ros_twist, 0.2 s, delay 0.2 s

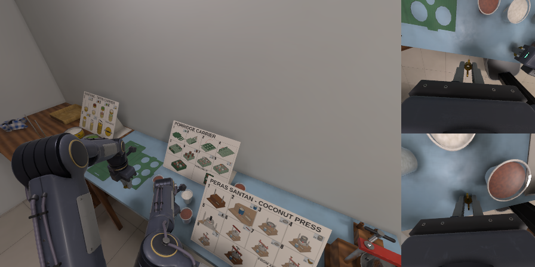R 458 191 15, 0 -1 -100, -59 -81 1, 17. L 514 389 155, 0 0 -100, -35 -94 0, 17. Base. Camera 61 11 801, 80 8 -59, 10 -100 0

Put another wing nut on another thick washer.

right_twist: {linear: {x: -0.005, y: -0.007, z: 0.147}, angular: {x: 0.00, y: 0.00, z: 0.00}}
right_gripper: {position: 0.008}
left_twist: {linear: {x: 0.000, y: 0.000, z: 0.000}, angular: {x: 0.00, y: 0.00, z: 0.00}}
left_gripper: {position: 0.008}
cmd_vel: {linear: {x: 0.000, y: 0.000}, angular: {z: 0.00}}
